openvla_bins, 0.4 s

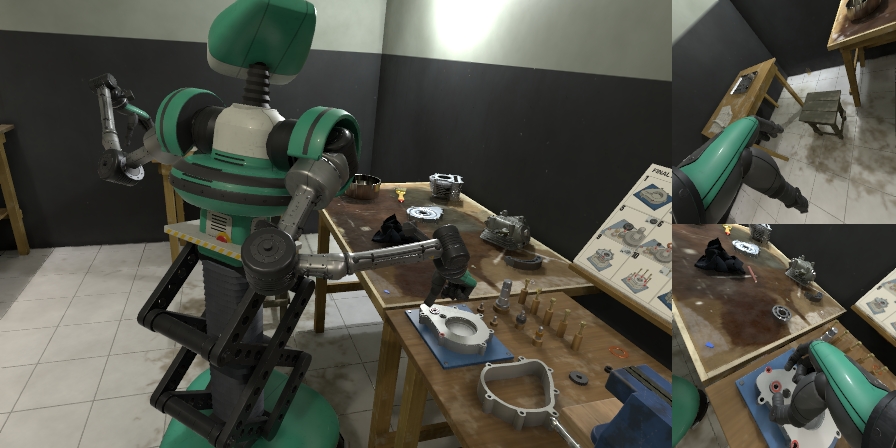R 229 174 946, -23 84 50, 69 -22 69, 22, tips 17 22 112, 15 75 116, 6 43 74, -10 40 66, -21 39 59. L -696 -300 1499, -6 92 39, -50 31 -81, 96, tips 15 12 123, 21 -106 124, 4 -106 125, -13 -107 122, -28 -104 102. Base. Camera 581, 6 -92 -39

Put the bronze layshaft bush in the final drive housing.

128 128 128 128 128 128 190 127 108 130 129 145 129 128 128 128 128 128 128 128 128 128 128 128 128 128 128 128 255 128 128 128 128 128 128 128 128 128 128 128 128 128 128 128 128 128 128
